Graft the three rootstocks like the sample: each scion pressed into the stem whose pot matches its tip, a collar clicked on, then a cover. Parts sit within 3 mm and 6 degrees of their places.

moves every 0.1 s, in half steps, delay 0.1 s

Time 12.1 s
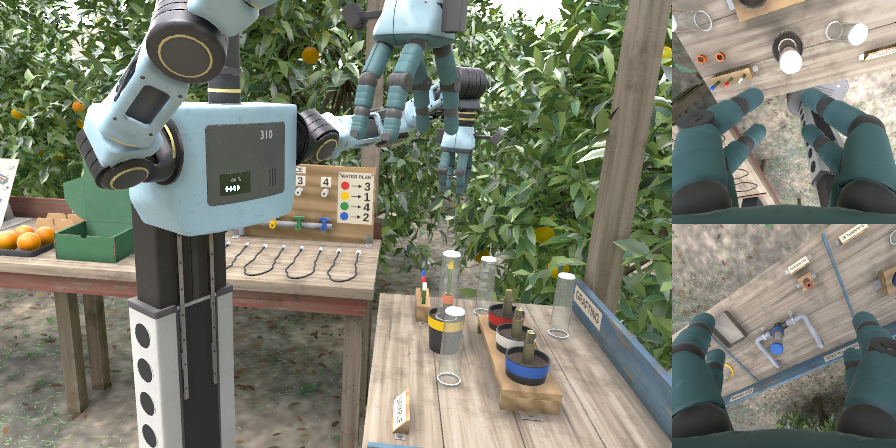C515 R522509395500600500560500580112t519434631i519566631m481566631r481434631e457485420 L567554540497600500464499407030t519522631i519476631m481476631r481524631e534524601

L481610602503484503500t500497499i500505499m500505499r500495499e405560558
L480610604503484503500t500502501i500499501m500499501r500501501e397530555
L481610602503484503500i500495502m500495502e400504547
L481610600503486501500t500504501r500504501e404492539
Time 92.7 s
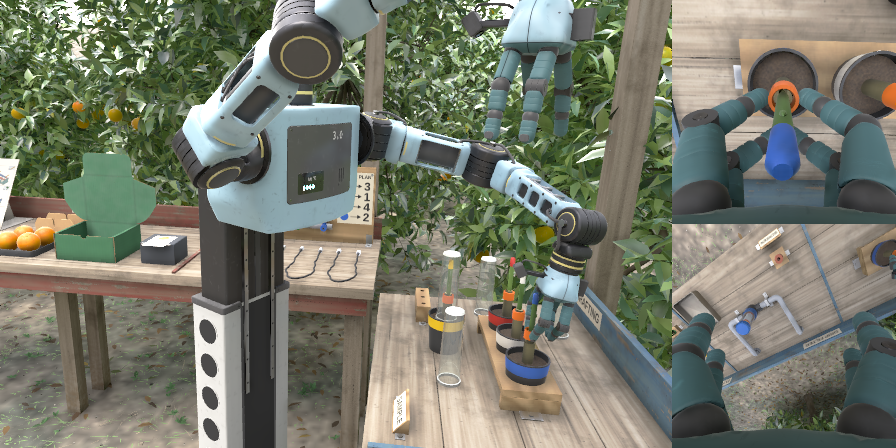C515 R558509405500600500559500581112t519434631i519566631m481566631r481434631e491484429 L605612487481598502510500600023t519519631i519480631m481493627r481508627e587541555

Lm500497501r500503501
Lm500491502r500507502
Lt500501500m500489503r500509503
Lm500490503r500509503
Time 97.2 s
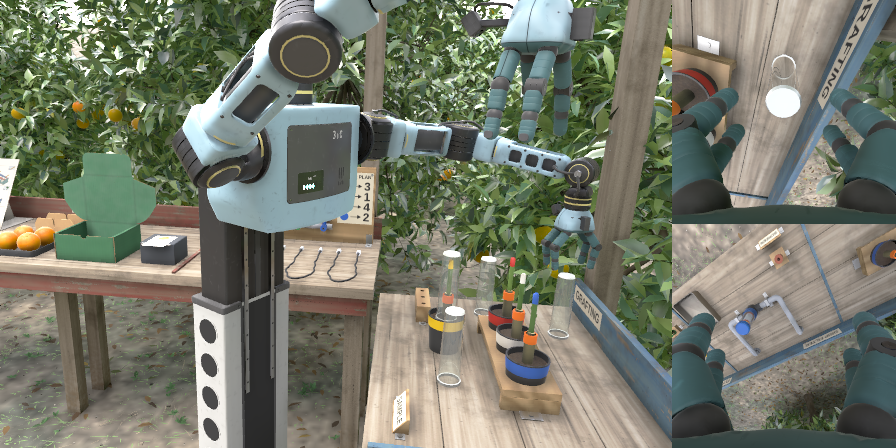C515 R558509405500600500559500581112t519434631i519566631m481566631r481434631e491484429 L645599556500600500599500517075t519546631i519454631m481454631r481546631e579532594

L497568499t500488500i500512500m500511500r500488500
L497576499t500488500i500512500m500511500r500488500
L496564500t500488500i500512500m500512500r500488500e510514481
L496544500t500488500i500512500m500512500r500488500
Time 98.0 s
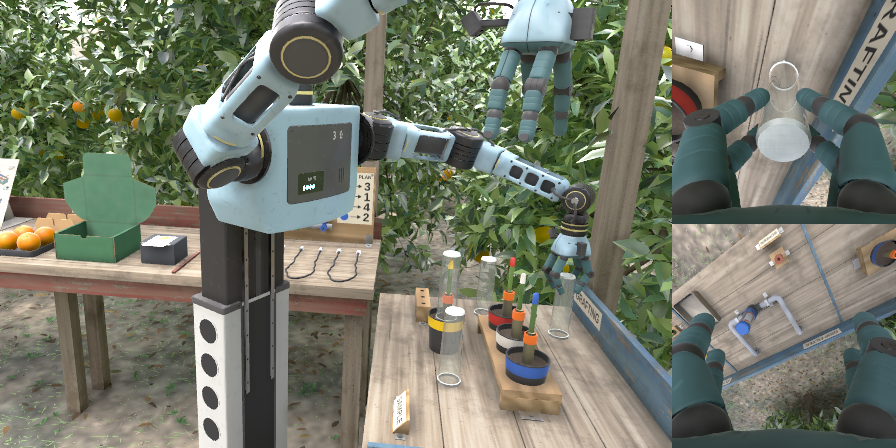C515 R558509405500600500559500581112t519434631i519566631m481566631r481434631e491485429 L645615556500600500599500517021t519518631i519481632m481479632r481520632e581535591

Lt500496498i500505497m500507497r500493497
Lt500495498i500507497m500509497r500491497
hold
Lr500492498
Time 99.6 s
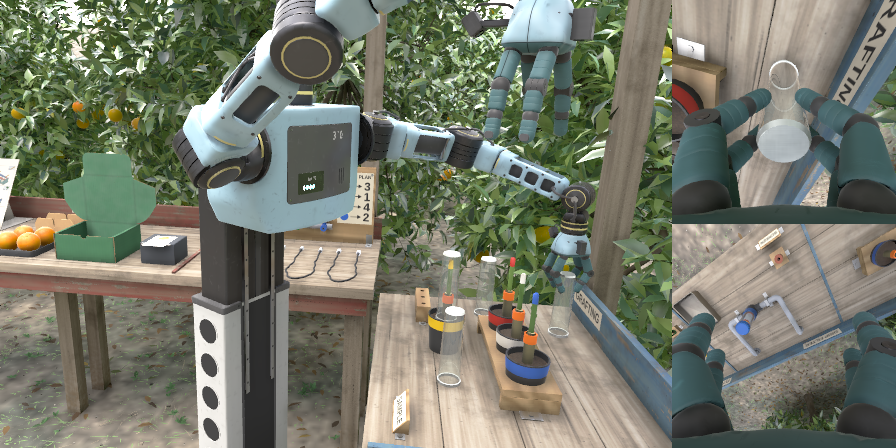C515 R558509405500600500559500581112t519434631i519566631m481566631r481434631e491485429 L645612556500600500599500515019t519517631i519482631m481480631r481520631e580535591

L477360492500536500500
L463350488500544500500
L453350484501548502500
L438356479501550502500
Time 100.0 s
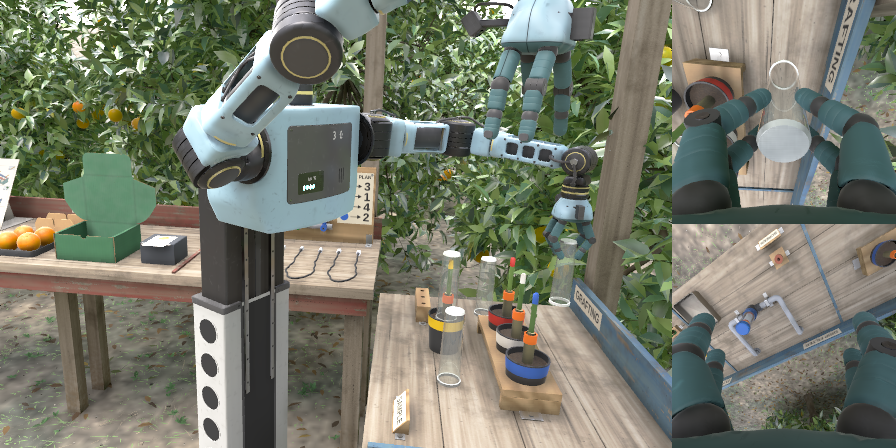C515 R558509405500600500559500581112t519434631i519566631m481566631r481434631e491485429 L641589555501600500600499495019t519517631i519482631m481480631r481520631e578529597

L425362473501550502500
L410372468501550502500
L398384464501548502500
L386400460501548502500
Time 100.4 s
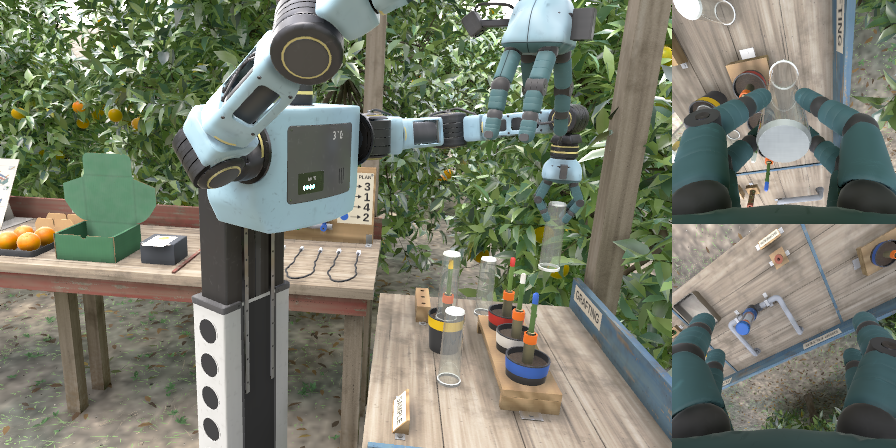C515 R558509405500600500559500581112t519434631i519566631m481566631r481434631e491485429 L629566550501600500594499466019t519517631i519482631m481480631r481520631e574525602

L381420458501546502500
L391456463501542502500
L413488469501534502500
L445506480
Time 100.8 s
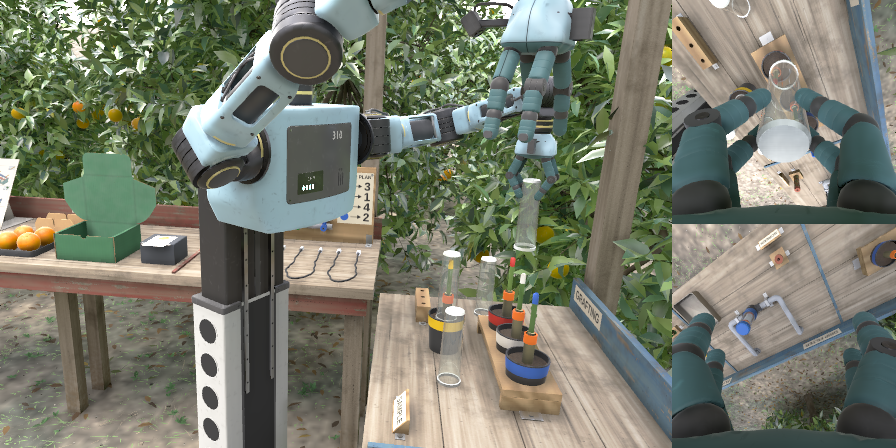C515 R558509405500600500559500581112t519434631i519566631m481566631r481434631e492485430 L611554544502600500582499443019t519517631i519482631m481480631r481520631e571524605

L471508492500510504500
hold
hold
hold
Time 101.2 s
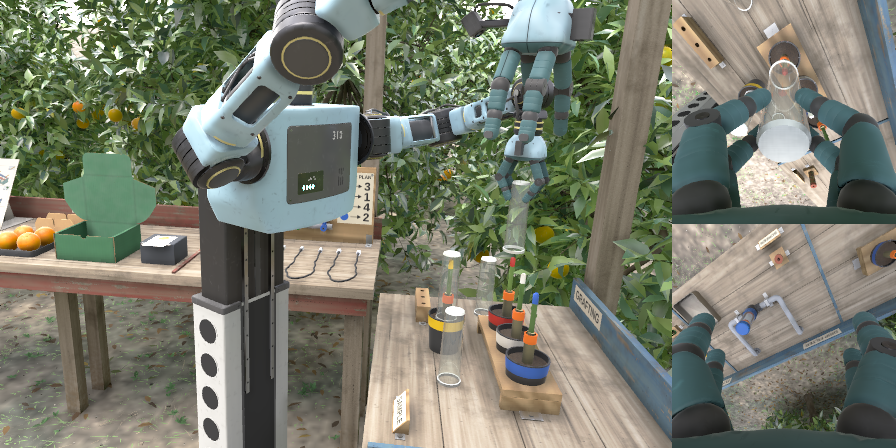C515 R558509405500600500559500581112t519434631i519566631m481566631r481434631e492485430 L606556542500600500578500438019t519517631i519482631m481480631r481520631e570524606

hold
L497512499498500501500
L499530498
L499560498
L500584500498500501500
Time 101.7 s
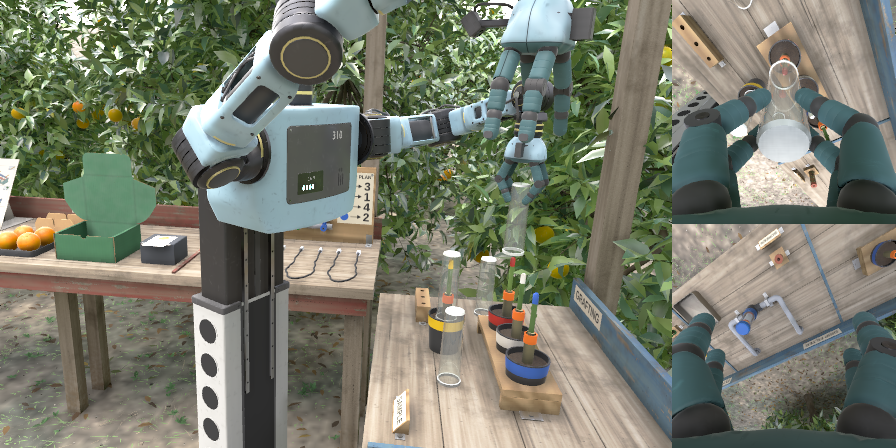C515 R558509405500600500559500581112t519434631i519566631m481566631r481434631e491485429 L606557542499600499578500438019t519517631i519482631m481480631r481520631e570524606

L498604501
L496614501
L496612500
L496604500499500498500
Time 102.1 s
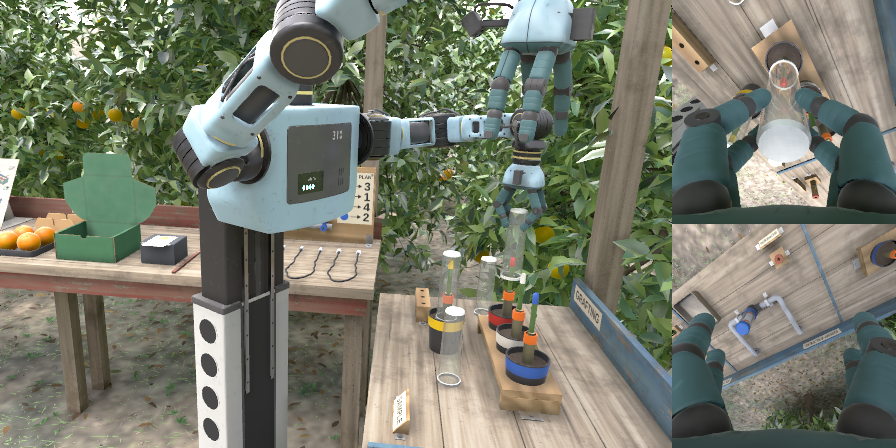C515 R558509405500600500559500581112t519434631i519566631m481566631r481434631e492485430 L606574542499600499578500438019t519517631i519482631m481480631r481520631e568527608

L496586500
L496568500
L497548499
L496536501
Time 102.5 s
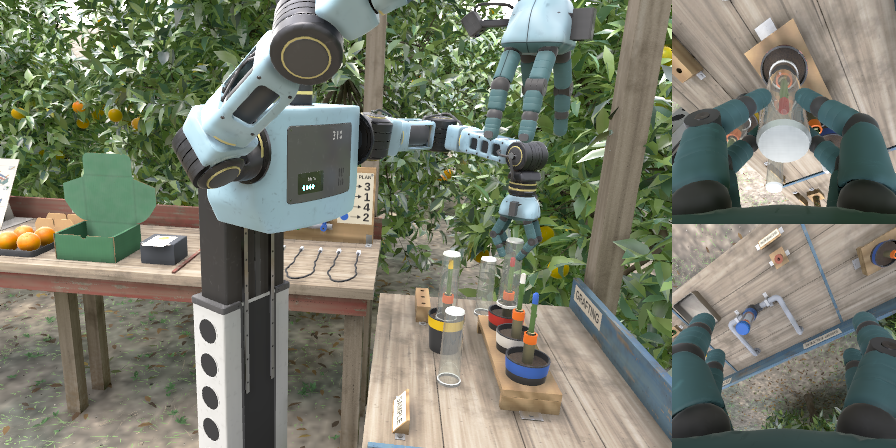C515 R558509405500600500559500581112t519434631i519566631m481566631r481434631e491485429 L606589542499600499578500438019t519517631i519482631m481480631r481520631e568528609

L498522501
L496514501
L497506499
hold
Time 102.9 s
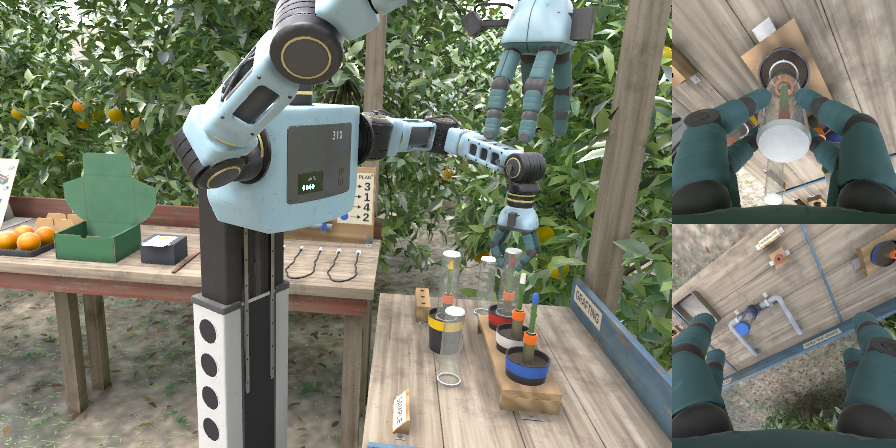C515 R558509405500600500559500581112t519434631i519566631m481566631r481434631e491485429 L606596542499600498578500438019t519517631i519482631m481480631r481520631e568529608

Lt499497499i501505499
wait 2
Lt500498500i500503500m500504499r500496499
Lt501500500i500500499m500501500r500501500
Lt500502500i500498500m500498500r500502500
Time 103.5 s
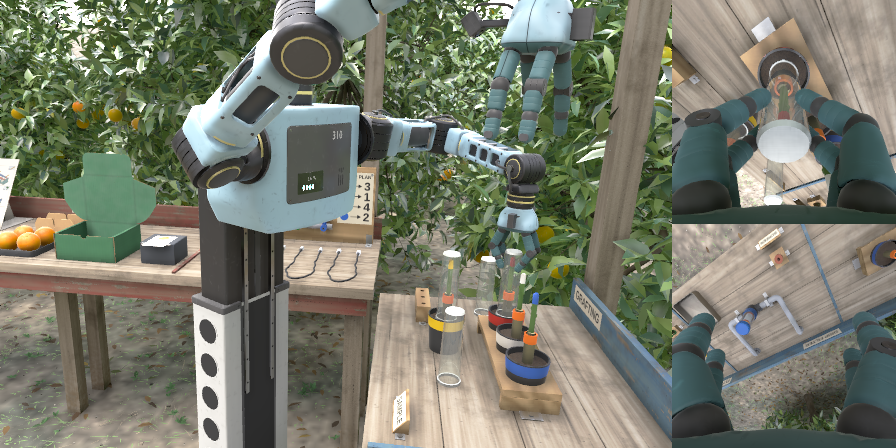C515 R558509405500600500559500581112t519434631i519566631m481566631r481434631e492485430 L606596542499600498578500438019t519517631i519482631m481479632r481520631e568529608

Lt500504500i500496500m500496500r500504500
Lt500508500i500493500m500493500r500506500
Lt500509500i500493500m500494499r500506499
Lt500506500i500496500m500497500r500503500
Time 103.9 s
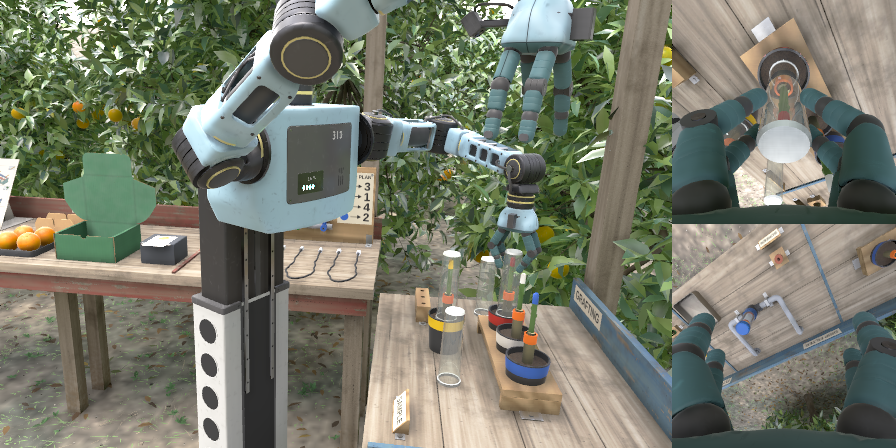C515 R558509405500600500559500581112t519434631i519566631m481566631r481434631e492485430 L606596542499600498578500438029t519522631i519477631m481475632r481525631e568529608

Lt499502500i500498500
Lm500501500r500499500
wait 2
L498466501t500512500i500488500m500488500r500512500
L498434505t500520500i500480500m500480500r500520500
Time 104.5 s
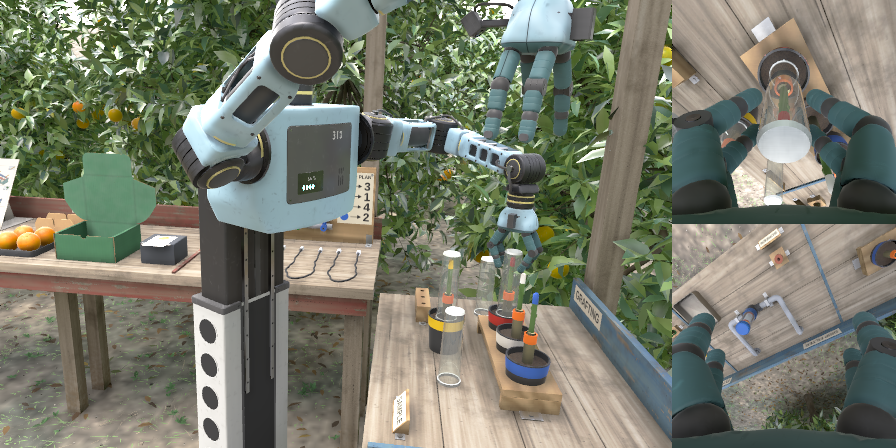C515 R558509405500600500559500581112t519434631i519566631m481566631r481434631e491485430 L606596542499600498578500438036t518526631i519474631m481473631r481526631e568529608

L496410527i500481500
L494414556
L493446593502500499500
L493482621
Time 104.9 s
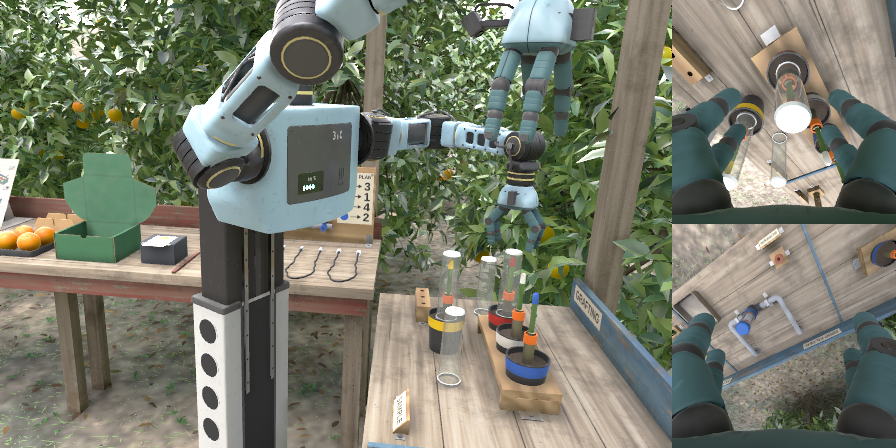C515 R558509405500600500559500581112t519434631i519566631m481566631r481434631e491485429 L606582548500600498578499438074t518546631i519455631m481455632r481545631e565527611

L492516636
L492536636e417490545
L491554628e426494535
L492566612
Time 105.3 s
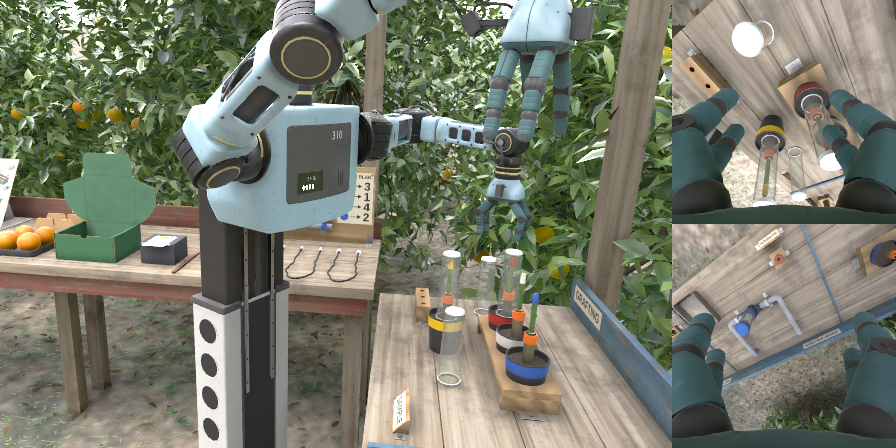C515 R558509405500600500559500581112t519434631i519566631m481566631r481434631e492485430 L606585570500600499578499438076t518546631i519454631m481454631r481546631e550525621

L495572586504500499500
L496568555
L496546527
L495522510
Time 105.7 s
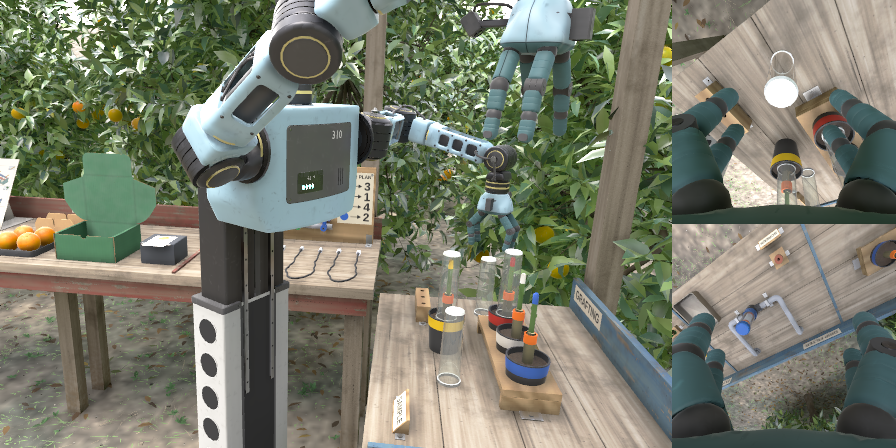C515 R558509405500600500559500581112t519434631i519566631m481566631r481434631e492485429 L605597584500600500578500438076t518546631i519454631m481454631r481546631e542524624

hold
hold
L497498499
hold
L497516499t500488500i500512500m500511500r500488500
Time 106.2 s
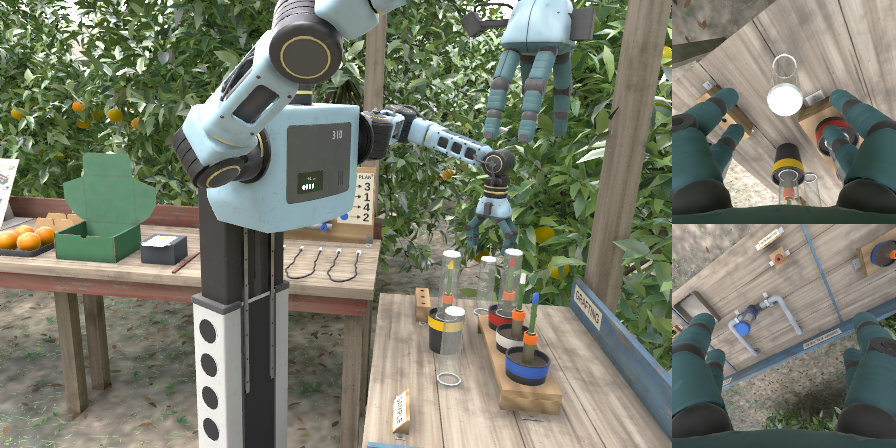C515 R558509405500600500559500581112t519434631i519566631m481566631r481434631e491485429 L605599585500600500578500438076t518546631i519454631m481454631r481546631e542523624

L497544499
L497568499t500488500i500512500m500511500r500488500
L498576501t500488500i500512500m500511500r500488500
L498564501t500488500i500512500m500512500r500488500
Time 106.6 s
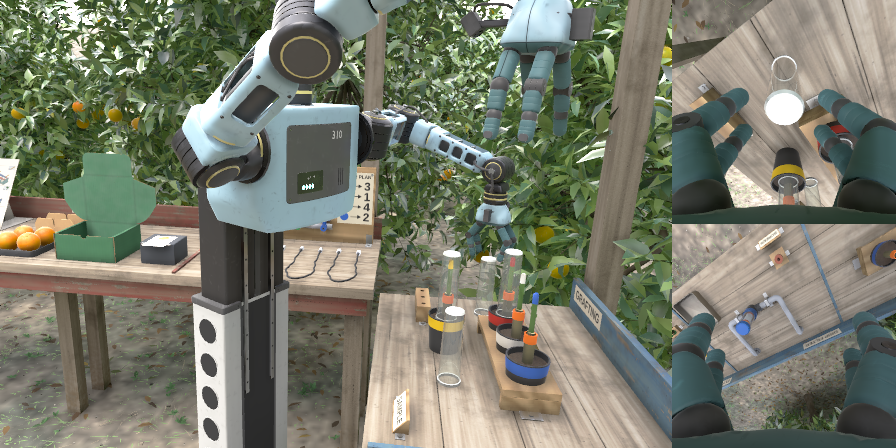C515 R558509405500600500559500581112t519434631i519566631m481566631r481434631e491485429 L605605585500600500578500438055t518535631i519464631m481463631r481536631e544524624

L498544501t500488500i500512500m500512500r500488500
L497524499t500488500i500513500m500513500r500487500
Lt500490500i500513500m500513500r500488500
Lt500495500i500506500m500506500r500494500
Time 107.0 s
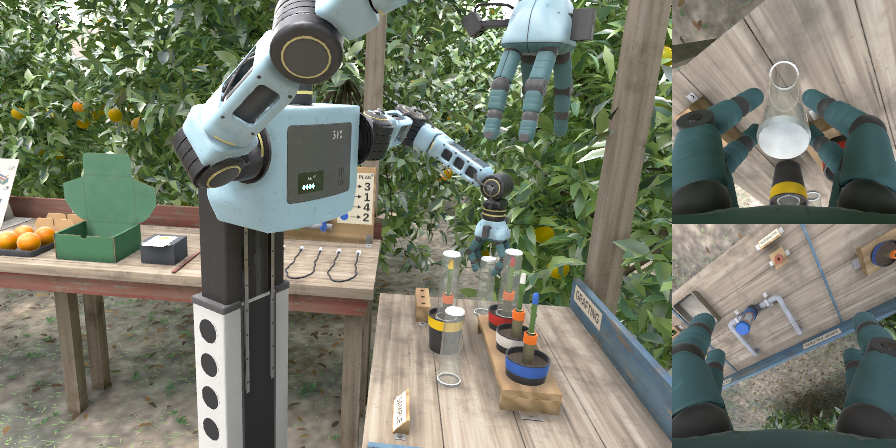C515 R558509405500600500559500581112t519434631i519566631m481566631r481434631e491485429 L605614585500600500578500438028t518521631i519477631m481475632r481523631e548524622

Lt500499500i500502499m500503499r500497499
Lt500496498i500506497m500508497r500492497
Li500507497
hold
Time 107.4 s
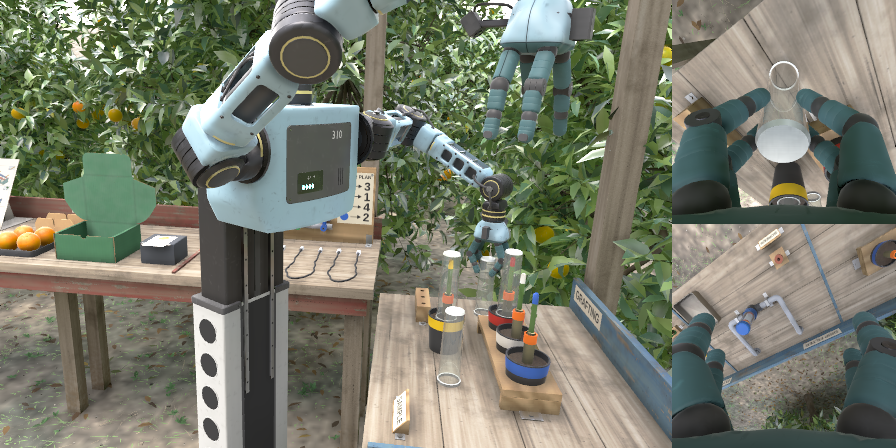C515 R558509405500600500559500581112t519434631i519566631m481566631r481434631e491485429 L605615585500600500578500438020t518517631i519481631m481479632r481520632e548524622

hold
hold
hold
hold
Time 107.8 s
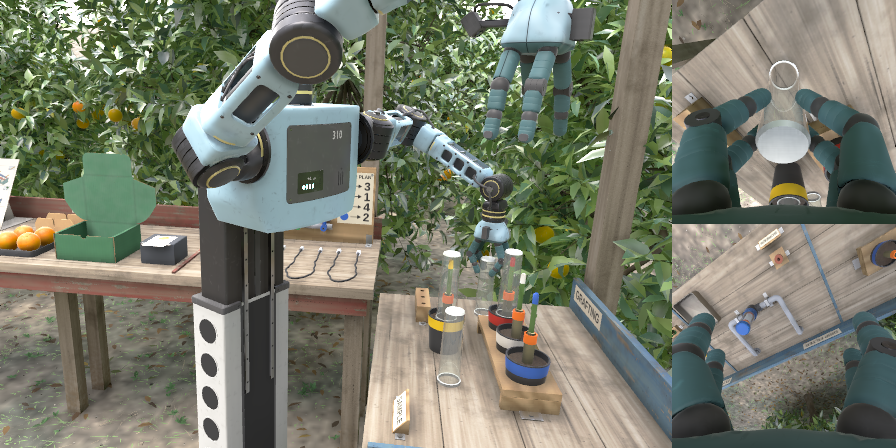C515 R558509405500600500559500581112t519434631i519566631m481566631r481434631e491485429 L605615585500600500578500438019t518517631i519482631m481479632r481520631e548524622

hold
L497464499500504500500e484504508
L497426499500508500500
L498384494500516500500
L496364489500522500500
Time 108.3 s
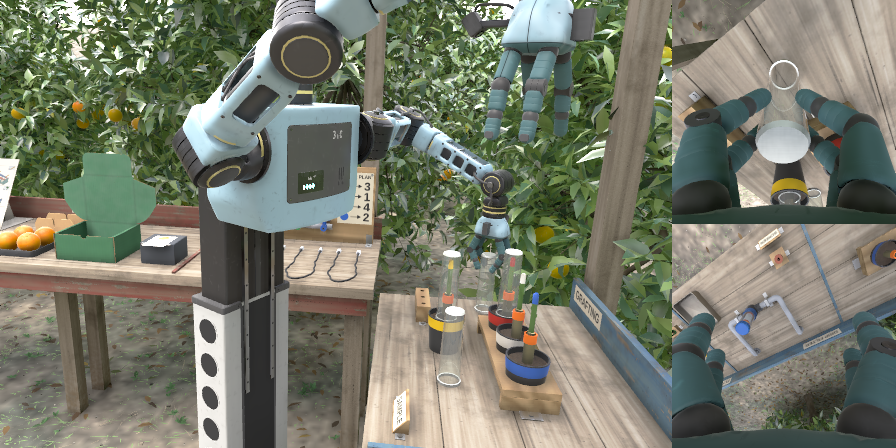C515 R558509405500600500559500581112t519434631i519566631m481566631r481434631e491484429 L605610585500600500577500436019t518517631i519482631m481479632r481520631e545525623

L495352481500528500500
L495350472500530500500e496504501
L497352460501530502500
L497356448501530502500
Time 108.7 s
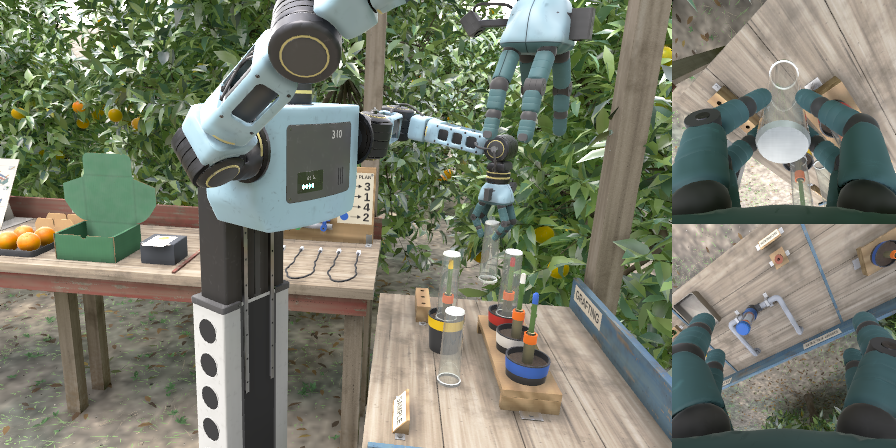C515 R557509405500600500559500581112t519434631i519566631m481566631r481434631e491484429 L605589583501600500569499427019t518517631i519482631m481479632r481520631e541523625

L495364431501530502500
L493374415501530502500
L492388396501530502500
L492404381500530500500
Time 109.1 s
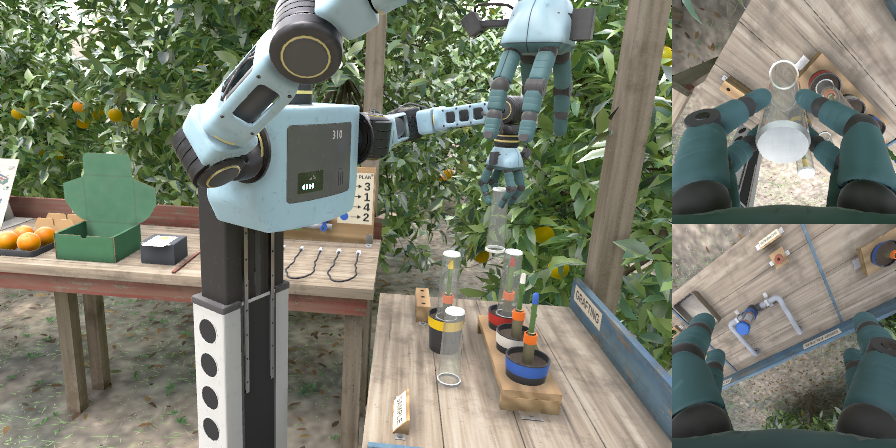C515 R558509405500600500559500581112t519434631i519566631m481566631r481434631e491485429 L605563572501600500553500415019t518517631i519482631m481479632r481520631e549524622

L494424367498532501500
L493442359498532501500
L492466351498530501500
L491486349500530500500
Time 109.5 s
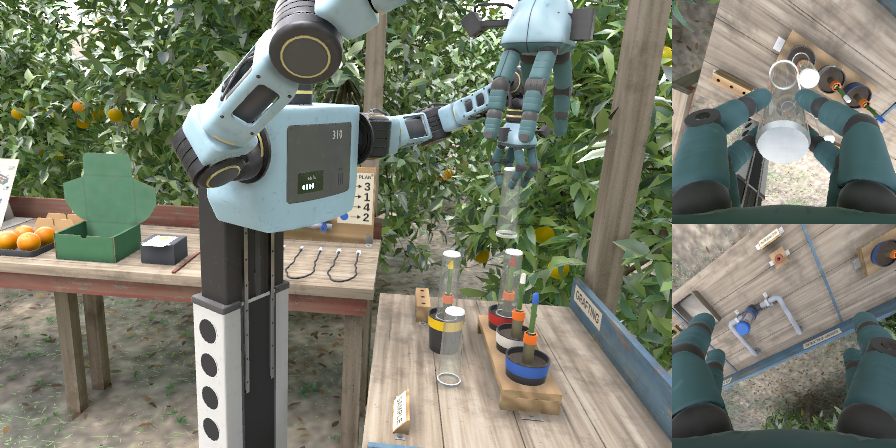C515 R558509405500600500559500581112t519434631i519566631m481566631r481434631e491484429 L604549551500600500537500407019t518517631i519482631m481479632r481520631e567524610

L492508351500530500500e576498391
L491526360500528500500
L492542385497524499500
L492548417497520499500
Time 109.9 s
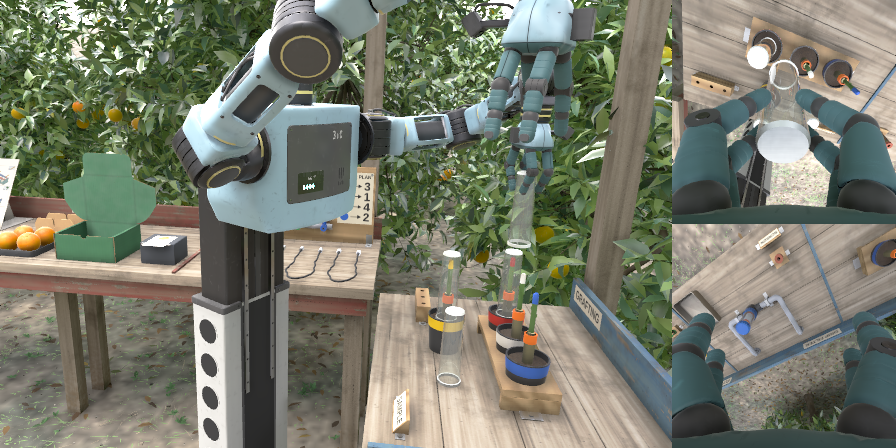C515 R558509405500600500559500581112t519434631i519566631m481566631r481434631e491484429 L604549525500600501520501402019t518517631i519482631m481479632r481520631e581524591

L493536453
L497518480
hold
L498502501
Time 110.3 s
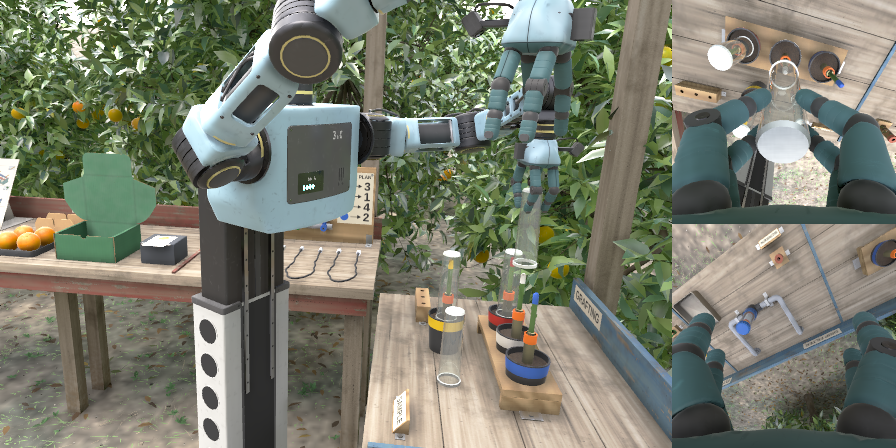C515 R558509405500600500559500581112t519434631i519566631m481566631r481434631e491484429 L603555515500600501512500401019t518517631i519482631m481479632r481520631e584525584

hold
hold
hold
L497514499499500503500
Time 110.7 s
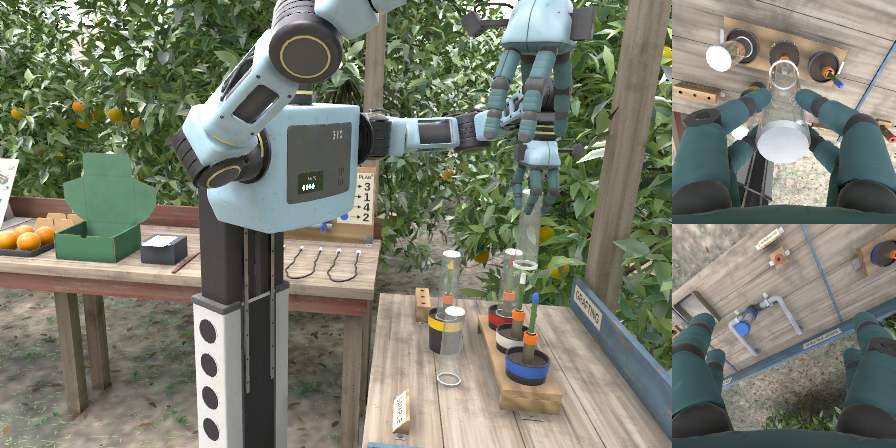C515 R558509405500600500559500581112t519434631i519566631m481566631r481434631e491484429 L603556515500600500512500401019t518517631i519482631m481479632r481520631e584526584

L499532498500500504500
L501560497
L500582500
L498604501i500505499r500492497
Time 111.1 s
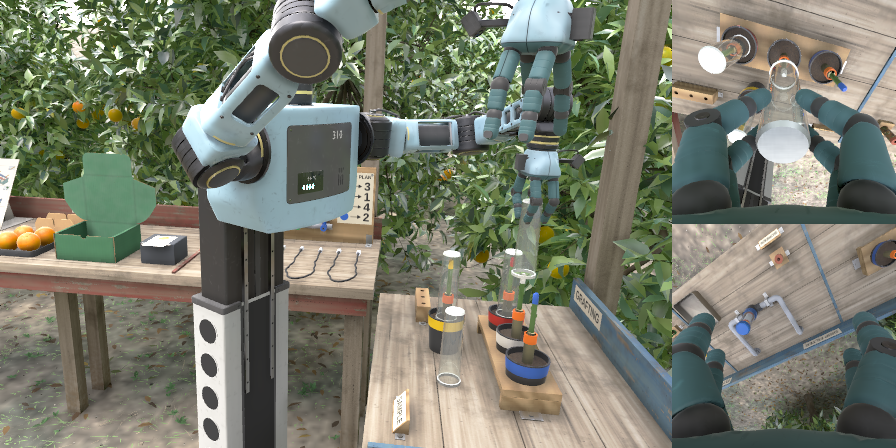C515 R558509405500600500559500581112t519434631i519566631m481566631r481434631e491484429 L603562514498600500512500401019t518517631i519482631m481479632r481520631e584527585

L496616501
L496614500
L496604500
L498586501
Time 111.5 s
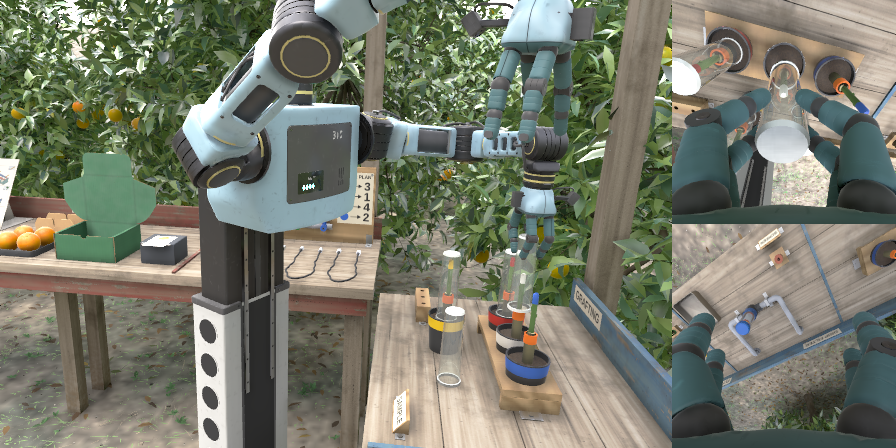C515 R558509405500600500559500581112t519434631i519566631m481566631r481434631e491484429 L603582514498600500511501401019t518517631i519482631m481479632r481519631e583532587

L496568501
L498548501
L496534500
L496522500
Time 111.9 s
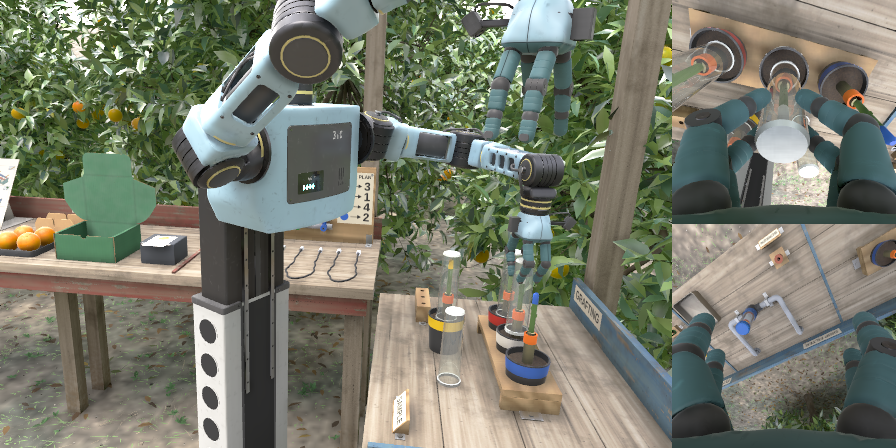C515 R558509405500600500559500581112t519434631i519566631m481566631r481434631e491484429 L604593514498600500512500401019t518517631i519482631m481479632r481519631e582536588

L496514500
hold
L498502501
hold
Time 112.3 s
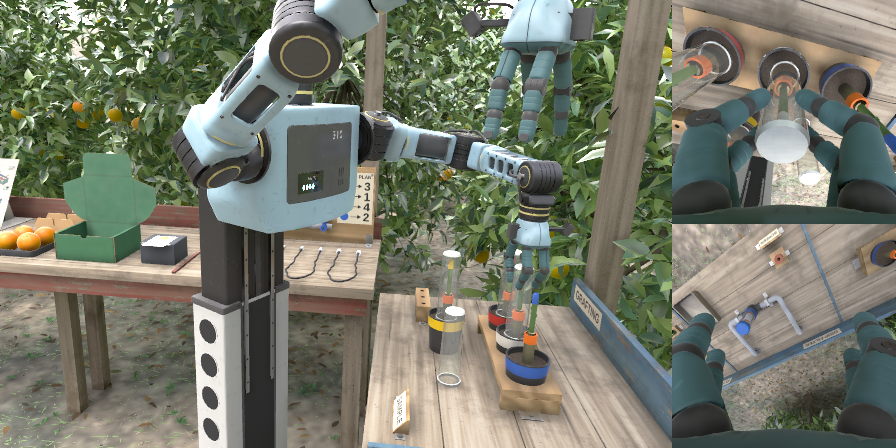C515 R558509405500600500559500581112t519434631i519566631m481566631r481434631e491484429 L603596514498600500512500401019t518517631i519482631m481479632r481519631e582537588

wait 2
L498496501
L501494502m501508497
hold
L501498502
L499500503
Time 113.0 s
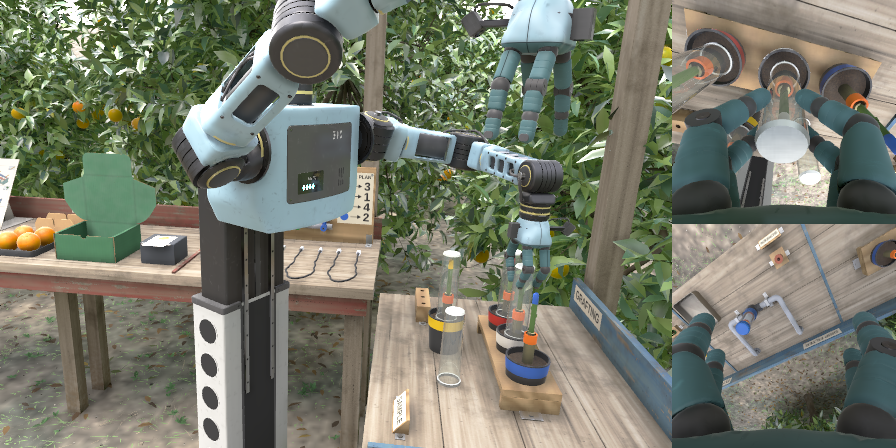C515 R558509405500600500559500581112t519434631i519566631m481566631r481434631e491484429 L604596515498600500512500401019t518517631i519482631m481479631r481519631e582537588

L498502501
L496502501
hold
hold
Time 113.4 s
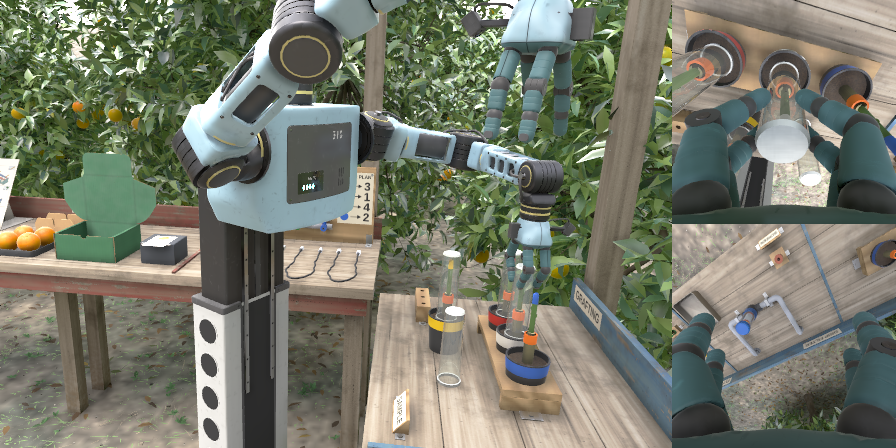C515 R558509405500600500559500581112t519434631i519566631m481566631r481434631e491484429 L604596515498600500512500401019t518517631i519482631m481479631r481519631e582537588

hold
Lt500498499i501504498m501506498r501494498
Lt500499500i500501500m500502500r500498500
Lt500501500i500499500m500499500r500501500
Lt500503500i500497500m500497500r500503500
Lt500505500i500495500m500495500r500505500
Lt500509500i500492500m500493500r500507500
Li500494500m500496500
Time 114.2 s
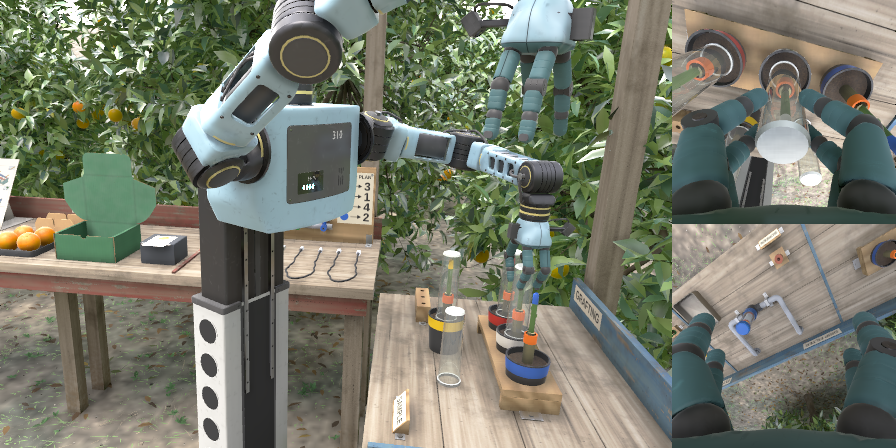C515 R558509405500600500559500581112t519434631i519566631m481566631r481434631e491484429 L604596515498600500512500401027t519521631i519478631m481475631r481523631e582537588

Lt500504500i500497500m500499500r500502500
Lm500501500
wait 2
L497466499t500512501i500488500m500488500r500512500
L495434498500502500500t500520501i500480500m500480500r500520500
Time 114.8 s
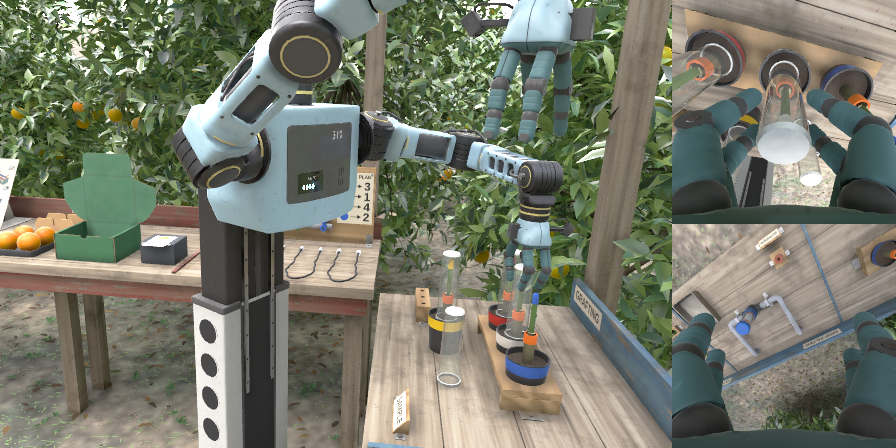C515 R558509405500600500559500581112t519434631i519566631m481566631r481434631e491484429 L604596515498600500512500401037t519526631i519474631m481473631r481526631e582537588

L474412489500508500500t500518500
L446414478500518500500e509474486
L410444462500526500500
L385482452500532500500
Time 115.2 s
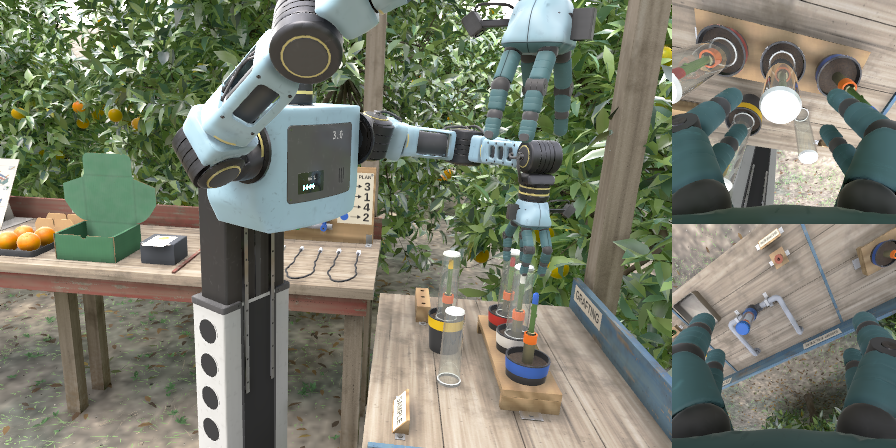C515 R558509405500600500559500581112t519434631i519566631m481566631r481434631e491484429 L601584513498600500507500400073t519545631i519456632m481455632r481544632e582534587

L372516447502536499500
L370538445500536500500
L377556449500536500500
L390568455497534499500
